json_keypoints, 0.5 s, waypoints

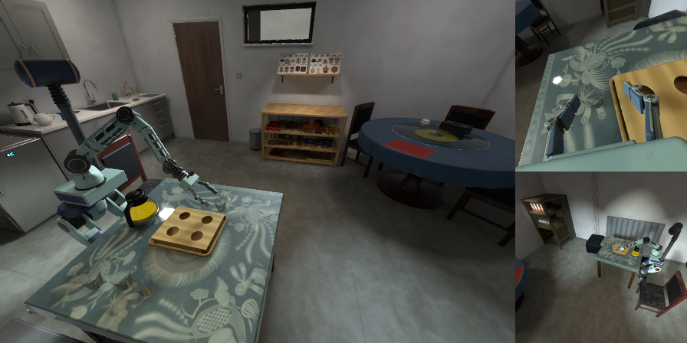R 727 98 877, 77 1 -64, 2 -100 1, 98. Base. Camera 1188 -682 1579, -20 83 -52, 97 23 -1
{"arm": {"points": [634.9, 96.9, 953.4, 726.3, 156.9, 876.5, 728.4, 39.2, 877.2]}, "base": [0.0, 0.0, 0.000]}

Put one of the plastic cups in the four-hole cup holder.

{"arm": {"points": [652.4, 83.6, 943.3, 717.9, 173.7, 869.3, 762.1, 64.6, 869.4]}}
